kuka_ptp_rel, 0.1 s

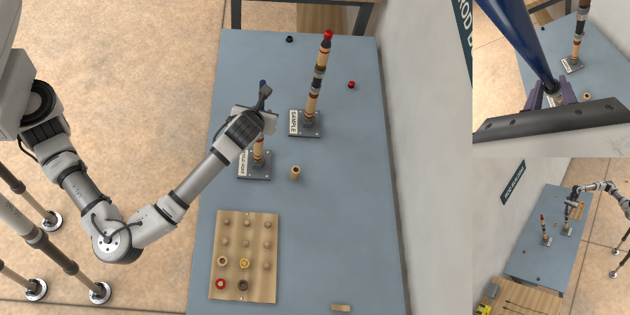R joints 57 85 -72 103 -68 65 -31, 777 95 294, 22 72 -66, 96 -27 2, 32. Torso joints 586. Base. Camera 725 -598 1267, -1 49 -87, 100 2 0

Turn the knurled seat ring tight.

PTP_REL {A1 0.75, A2 1.44, A3 -0.93, A4 2.03, A5 -2.64, A6 -2.32, A7 5.89}
GRIP(21.8)
